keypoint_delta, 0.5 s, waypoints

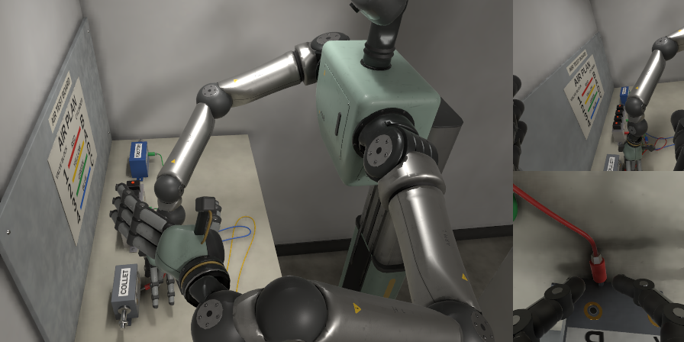R -252 1020 751, -29 94 -16, 48 0 -88, 24, tips 0 -21 145, 23 103 129, 0 20 147, -23 102 130. L -110 455 468, -42 10 90, 87 34 36, 126, tips 0 76 145, 23 -74 147, 0 -74 147, -23 -74 147. Base. Camera 1939, 3 63 78, 100 -5 0

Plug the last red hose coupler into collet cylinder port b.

R501525501502499495500500504t500499500i500500500m500501500r500501500 L500500501501500499501499499 B500500500
